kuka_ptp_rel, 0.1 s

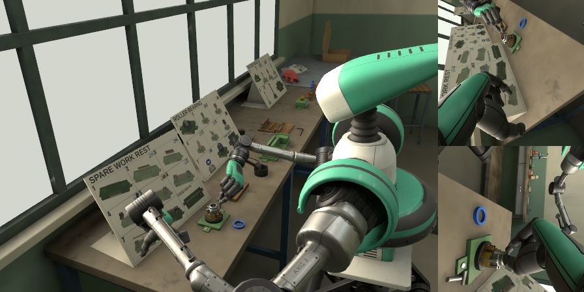R joints 32 37 -26 103 100 -77 -118, 462 -67 82, 46 58 -67, -72 69 10, 0, tips 15 37 124, 16 55 126, 7 44 68, -10 41 61, -22 40 55. L joints 52 74 -41 107 103 -66 -73, 496 283 147, 42 6 -91, -2 100 6, 39, tips 15 -10 125, 15 -83 126, 6 -44 74, -10 -40 66, -22 -39 59. Torso joints 274. Base. Camera -14 896 782, 40 -81 -42, -90 -43 -3

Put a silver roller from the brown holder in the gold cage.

R: PTP_REL {A1 0.07, A2 -0.15, A3 -0.36, A4 0.01, A5 -0.63, A6 0.21, A7 -0.05}
L: GRIP(38.6)
